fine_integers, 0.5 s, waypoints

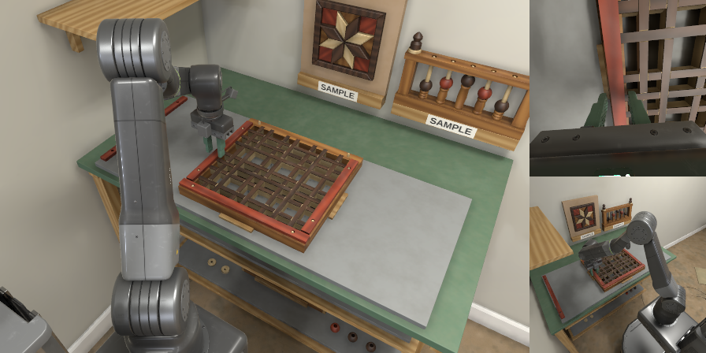R 536 223 889, 0 0 -100, 0 -100 0, 32. Base. Camera -165 -384 1661, 61 39 -69, 53 -85 -1
53623,22343,88856,-31391,66,58,3189,0,0,0

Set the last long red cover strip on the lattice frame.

49586,40520,89472,-31384,72,42,3189,-19,0,1
